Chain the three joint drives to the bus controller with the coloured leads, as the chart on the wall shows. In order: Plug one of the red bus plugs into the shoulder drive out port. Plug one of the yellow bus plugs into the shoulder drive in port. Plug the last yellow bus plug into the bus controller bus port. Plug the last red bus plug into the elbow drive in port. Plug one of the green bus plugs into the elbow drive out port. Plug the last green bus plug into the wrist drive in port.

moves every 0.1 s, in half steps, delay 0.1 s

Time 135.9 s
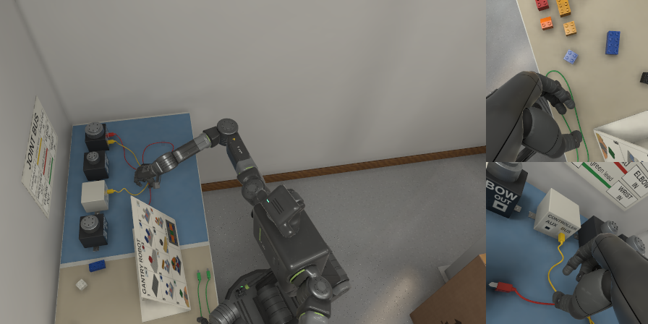C553 R402874504492600506401492511015t515526624i515567625m506544575r490541566l478539560e492833548 L475856348453570553477432569031t515476624i523430625m506430625r490459566l479461560e551819293

R516496479515464493500 L522486445487524506500
R516496479515464493500 L522486448487522506500e549502493
R517496480515464493500 L521486451488520505500
R517496480514468491500 L518486456488518505500
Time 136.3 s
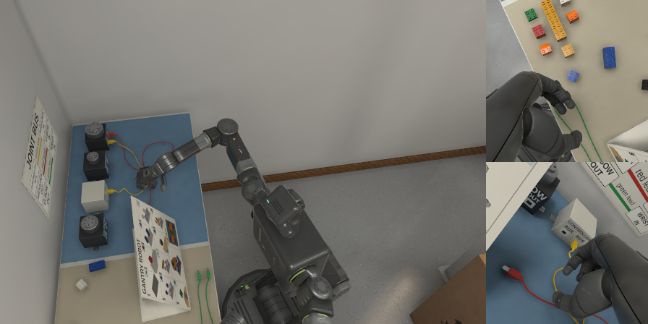C553 R406874500495599515401497486015t515526624i515567625m506544575r490541566l478539560e492833548 L479854337458574554491438578031t515476624i523430625m506430625r490459566l479461560e560820291

R514496486512474493500 L515490464491516502500
R510498487509480495500 L509494474493512501500
R506498492506488498500 L506496485496506501500
L502498493
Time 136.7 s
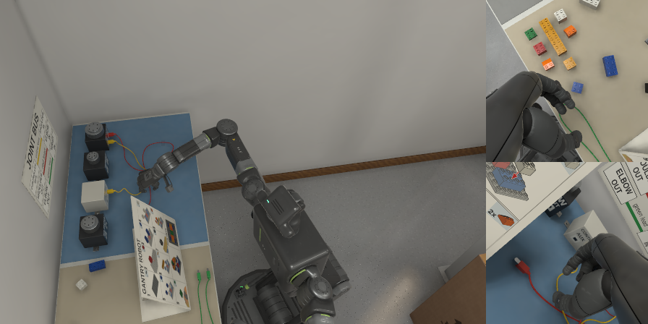C553 R408874498496597522405503469015t515526624i515567625m506544575r490541566l478539560e491833547 L482852331463576553500443582031t515476624i523430625m506430625r490459566l479461560e567822290

R500498500
hold
hold
hold
hold
